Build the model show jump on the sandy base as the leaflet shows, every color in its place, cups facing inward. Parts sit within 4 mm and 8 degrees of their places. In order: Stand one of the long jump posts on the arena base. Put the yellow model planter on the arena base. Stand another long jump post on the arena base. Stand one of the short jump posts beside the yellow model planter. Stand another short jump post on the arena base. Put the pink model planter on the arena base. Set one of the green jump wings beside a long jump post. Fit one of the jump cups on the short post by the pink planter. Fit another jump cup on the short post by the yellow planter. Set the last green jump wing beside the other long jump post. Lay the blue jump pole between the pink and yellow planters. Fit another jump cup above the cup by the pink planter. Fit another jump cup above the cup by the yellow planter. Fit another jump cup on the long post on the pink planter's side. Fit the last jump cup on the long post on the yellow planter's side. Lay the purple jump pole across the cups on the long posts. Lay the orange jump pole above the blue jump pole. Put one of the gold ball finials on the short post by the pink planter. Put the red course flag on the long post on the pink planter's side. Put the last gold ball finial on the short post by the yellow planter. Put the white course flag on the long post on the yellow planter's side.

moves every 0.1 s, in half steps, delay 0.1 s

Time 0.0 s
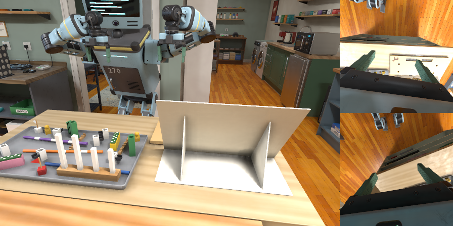C523 R404554552500600500595500470110e336532567 L503547524500600500595500469110e553515578

hold
R500492500 L500494500
R501476503e504484501 L501478503e499472510
R501458503497500501500e506468506 L501458503497500501500e497448516
R501446503e508454509 L501444503e496434518
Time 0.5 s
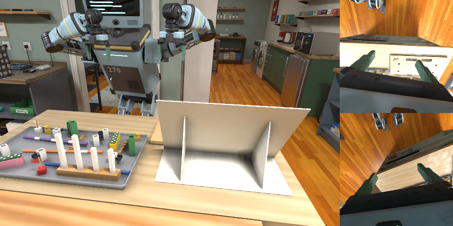C523 R404551552500600500595500470110e336530567 L503544524500600500595500469110e552513579

R499448502e507456511 L501446503e495434515
R500452500e504456512 L500452500e496436513
R500460500e504462514 L500460500e496440511
R499470497e501466515 L501470498e497442509
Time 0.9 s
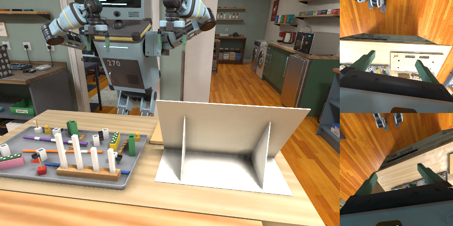C523 R404539552499600499595501470110e338520569 L503532525500600499595500469110e551499582

R499486497503500499500e499478515 L499486496501500498500e497450503
R499502496 L497502495503500499500
hold
R499504497
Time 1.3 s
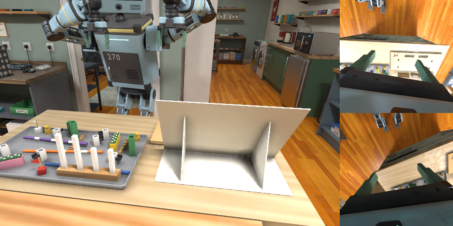C523 R404537552500600501595500470110e338515572 L503530524501600501595500469110e550489583

hold
hold
B501501501
B503503506
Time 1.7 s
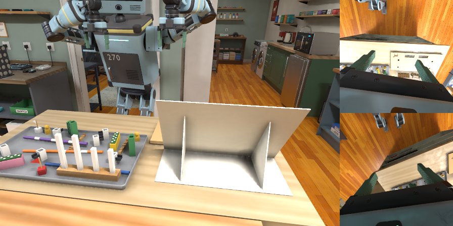C523 R404537552500600500595500470110e338516572 L503530524500600500595500469110e550489583

B507507513
B511512521
B514516529
B517520535
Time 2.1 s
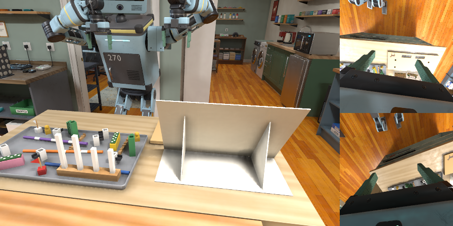C523 R410537546500600500597500474110e342516565 L510530523501600500596500473110e554489584

B520524541
B523527547
B526530553
B528534559
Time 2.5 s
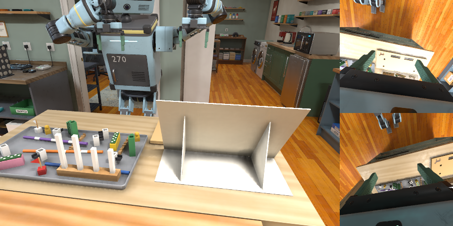C523 R427537535500600500599500485110e359516545 L529530523500600500599500484110e567490589

B530536563
B532538566
B532539567
B532540568
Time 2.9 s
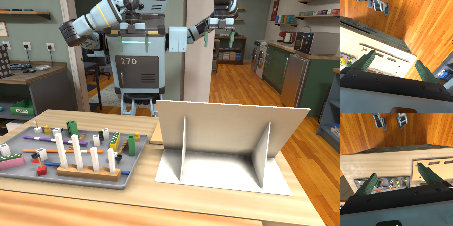C523 R462537518500600500600500506110e389516517 L564530528500600500600500505110e585490599

B533541570
B534541570
B534540570
B532539568
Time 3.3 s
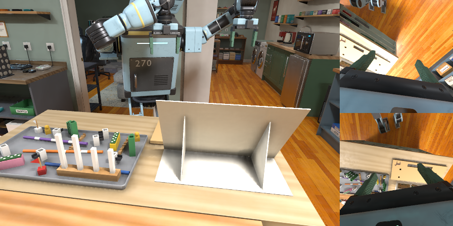C523 R500537510500600500596500527110e428516493 L597530541500600500597500526110e603490614

B531538566
B530537563
B528534559
B526531554
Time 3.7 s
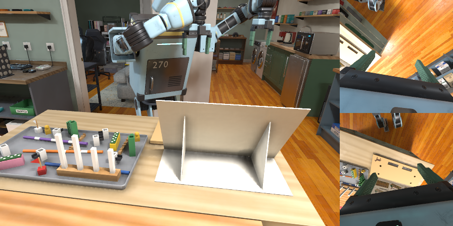C523 R531537509499600500590500543110e469516479 L622530556500600500591500542110e617490632

B524528549
B521524543
B518520537
L497498501 B515517530
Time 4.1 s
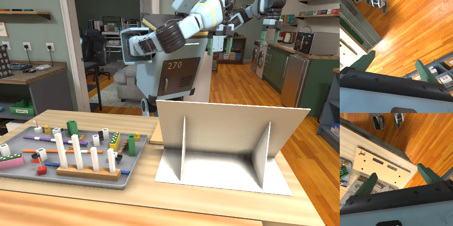C523 R561537513499600500582501557110e501516473 L643530574500600500583500556110e625490647

B512513523
B508508515
B504504508
hold
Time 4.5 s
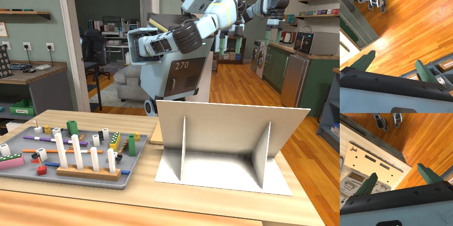C523 R572537516499600500579501562110e517516472 L650530582500600500579500561110e628490654

hold
hold
hold
R501500498500500500460
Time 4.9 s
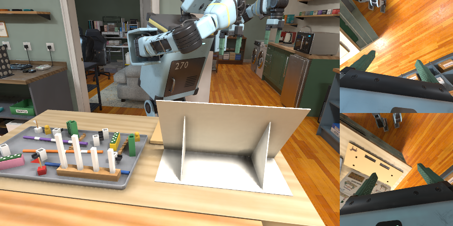C523 R572537516500600500578500562110e518516472 L650530582500600501579500561110e628489655

R492494491500500500460e484484492
R480488477500498500460e465470484
R460494450500494500460e434462469
R440508429500492500460e401464456
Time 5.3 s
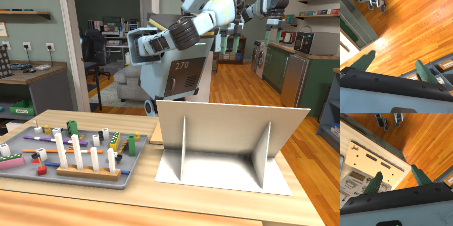C523 R569536512500600500578501563072e515513471 L650530582500600500579500562110e628489655

R426516412500492500465e376460456
R418520405500490500500e362462464
R414522405500486500500e369486470
R413522407500486500500e382516475
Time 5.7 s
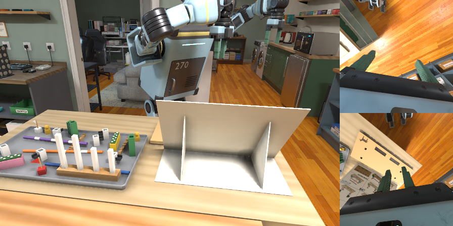C523 R553539493500600500573500568030e490505462 L650530582500600500579500562110e628489655

R411526407500486500500e391534480
R413522407500484500500e386520493
R410526410499484502500e392520501
R407520414499484502500e396528507
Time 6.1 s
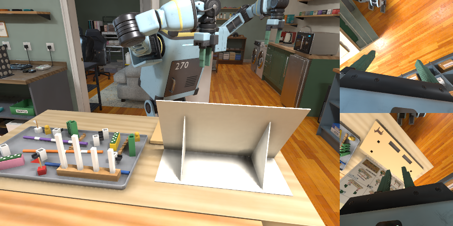C523 R537544476500600500566500575030e464509457 L650530582500600501579500562110e628490655

R405524413499482502500e408536511
R407522414497482501500
R404526415499482502500
R405524419500482500500
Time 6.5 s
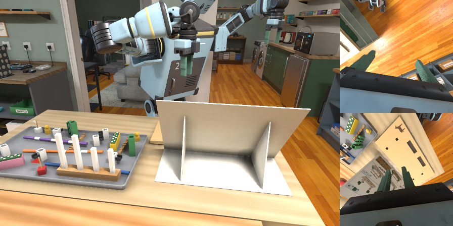C523 R514550455500600500554500584030e443516460 L650530582500600501579500562110e628489655

R402524421500482500500
R402524422497482501500
R399524424497482501500
R399524426499482502500
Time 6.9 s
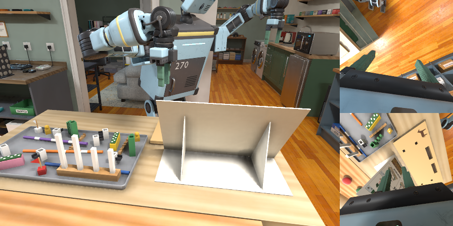C523 R494555437500600500542500591030e428523465 L650530582500600500579500562110e628489655

R397522425499482502500
R396524427500482500500
R395524429498484499500
R393524430497484501500
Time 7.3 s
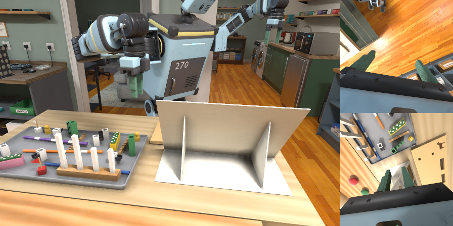C523 R471560421500600501530499595030e418527471 L650530582500600500579500562110e628489655

R394522432497484501500
R392524434499486502500
R392524434500488500500e501498496
R395526437500488500500e509494492
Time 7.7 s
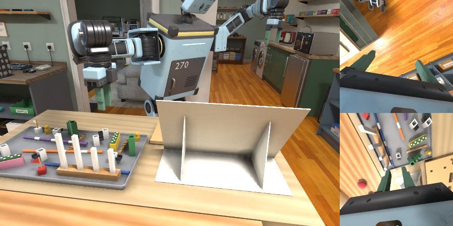C523 R448565407500600501520499598030e415529474 L650530582500600500579500562110e628489655

R407524445497490501500e515494488
R426524456497494501500
R456530473
R484534486497498501500
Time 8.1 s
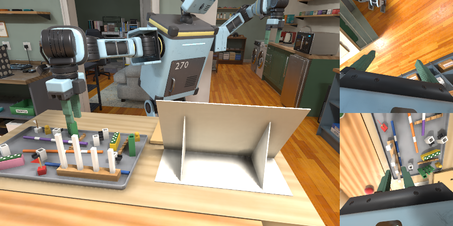C523 R431570397500600501514499599030e418528471 L650530582500600500579500562110e628489655

R497526495
R503512499
R503504499
hold
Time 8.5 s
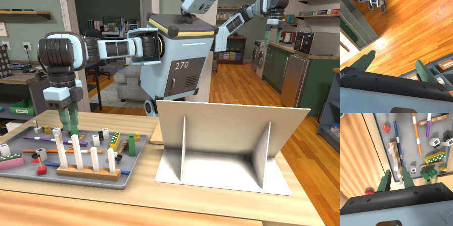C523 R428576395500600500513500599030e418529471 L650530582500600501579500562110e628489655

hold
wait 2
R505514497
R508532494502500501500
R506552496
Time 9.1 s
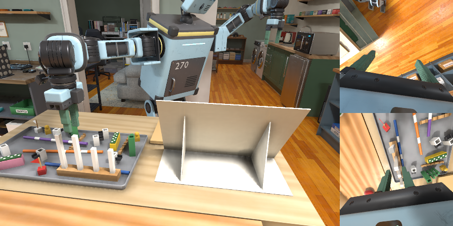C523 R429578395500600500513500599030e418529471 L650530582500600501579500562110e628489655

R503562499
R500560500
R498550499
R500532500
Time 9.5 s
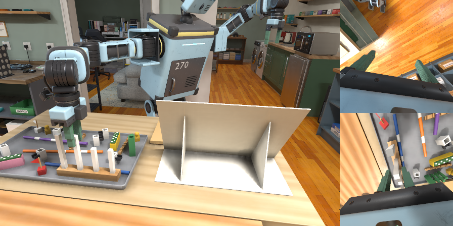C523 R430590394500600501513499599030e419532470 L650530582500600501579500562110e628489655

R500516500
hold
hold
R500500500500500500470
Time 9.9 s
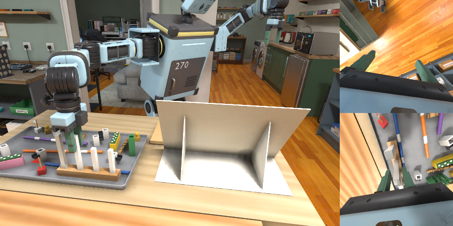C523 R429593395500600501513499599030e419533470 L650530582500600501579500562110e628489655

hold
hold
hold
hold
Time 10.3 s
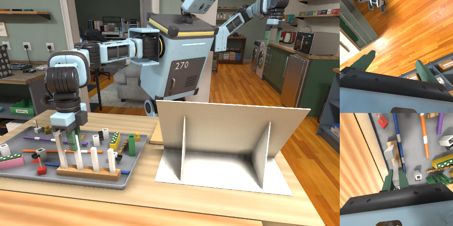C523 R429594395500600501513499599013e419533470 L650530582500600501579500562110e628489655

hold
R502482501
R501462503
R504448508
R509442516
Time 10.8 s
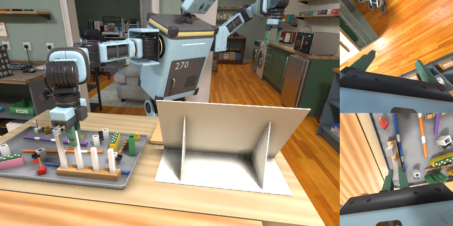C523 R430588395499600501513499599013e419533471 L650530582500600501579500562110e628489655

R529442539
R547442562
R565442577
R581440580
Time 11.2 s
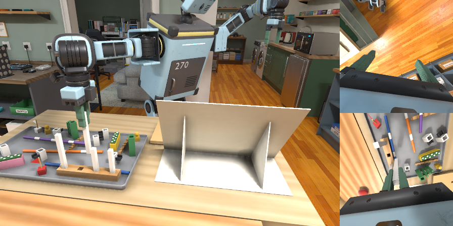C523 R437576405499600500513500599013e413531476 L650530582500600501579500562110e628489655

R596440573501500498500
R603440562
R610440550
R616440539e543478460
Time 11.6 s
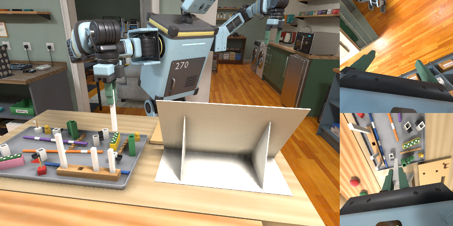C523 R454564418499600500513501599013e410530478 L650530582500600501579500562110e628489655

R619442528e559466450
R620444520
R624456514
R628470509
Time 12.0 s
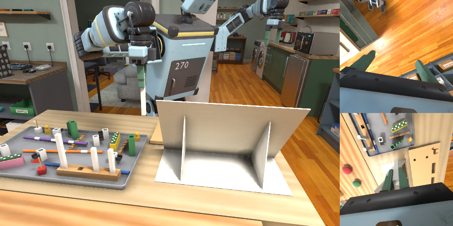C523 R482551425499600500513500599013e422524469 L650530582500600501579500562110e628489655

R631500506
R630524504
R628538503e591494469
R625542504
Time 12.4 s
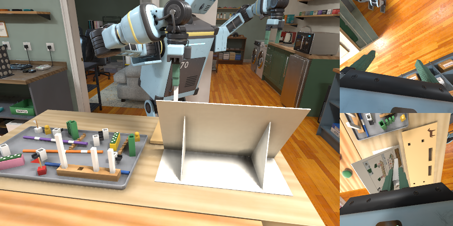C523 R510552427499600501513499599013e442520459 L650530582500600501579500562110e628489655

R625544506
R624548508
R623548510498498499500
R624548514e606508500
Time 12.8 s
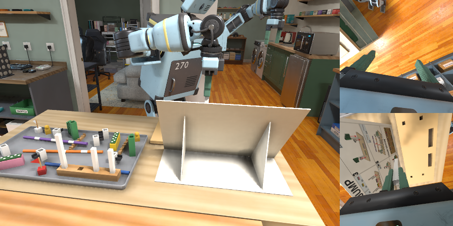C523 R537561429499600501513499599013e463521455 L650530582500600501579500562110e628489655

R623548518e609508507
R622546520e611514516
R623548525e616520526
R618550527e617522535
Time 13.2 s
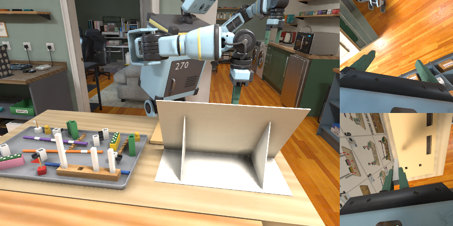C523 R563571434499600501513500599013e487523457 L650530582500600501579500562110e628490655

R604544524
R584542520
R551542513
R520540505
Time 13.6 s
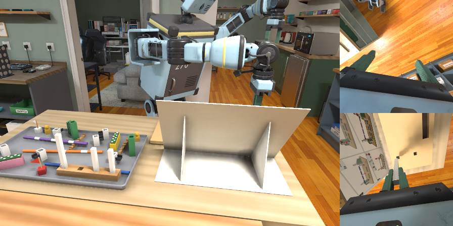C523 R584581439499600500512500599013e510528465 L650530582500600501579500562110e628489655

R503528497
R501514498
hold
hold
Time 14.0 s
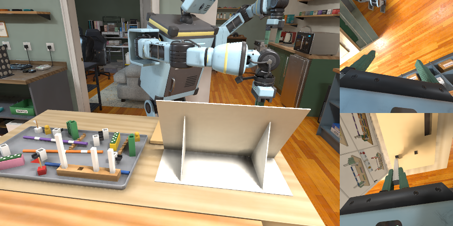C523 R585586439500600500513500599013e513531467 L650530582500600501579500562110e628489655

hold
hold
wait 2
R493504502
R488510504
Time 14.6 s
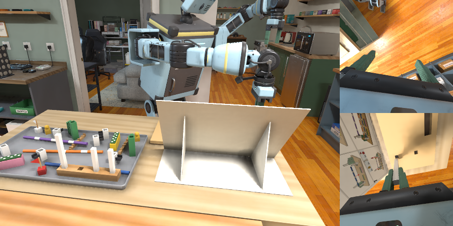C523 R585586439500600500512500599013e513532467 L650530582500600501579500562110e628489655

R488514504
R492514504
R497518501
R500520500
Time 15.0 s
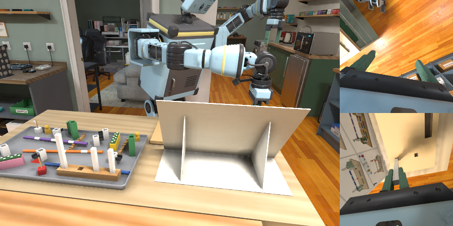C523 R583588440500600500512500599013e510533465 L650530582500600501579500562110e628489655

R500518500
R500516500
R498510499
R500506500
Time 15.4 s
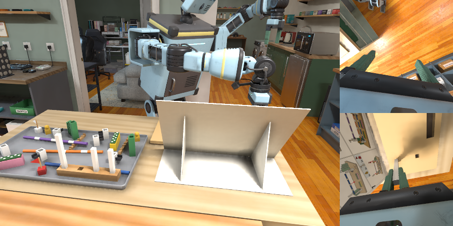C523 R583593440500600500512500599013e510535465 L650530582500600501579500562110e628489655

hold
hold
R501502498500500500517
hold
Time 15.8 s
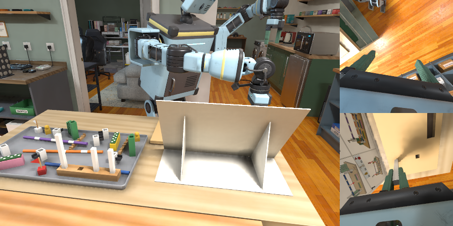C523 R583593441500600500512500599013e510535465 L650530582500600501579500562110e628489655

R500500500
hold
hold
hold
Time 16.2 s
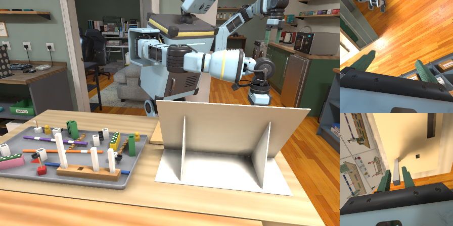C523 R583593440500600500512500599030e510535465 L650530582500600501579500562110e628489655

R500484500
R500462500
R500438500e502462501
R497430501e500456500
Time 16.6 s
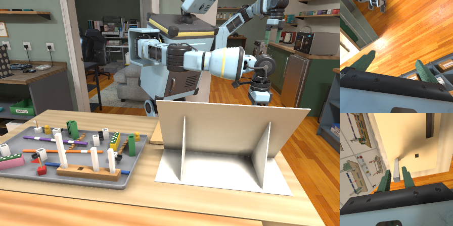C523 R583589440500600500512500599030e510534465 L650530582500600501579500562110e628489655

R481438500500504500500
R458460500502508501510
R427478498500514500500
R401492500500520500500
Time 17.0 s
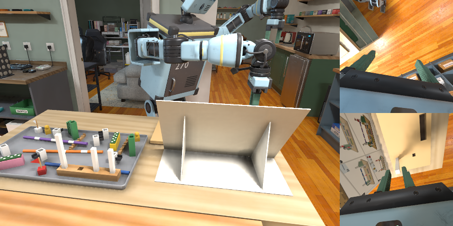C523 R580578440500600500514500599030e505526463 L650530582500600501579500562110e628489655

R386504501500528500500
R383510503502532501500e377504475
R383514503502534501500e381504485
R384514501502536501500e384506494
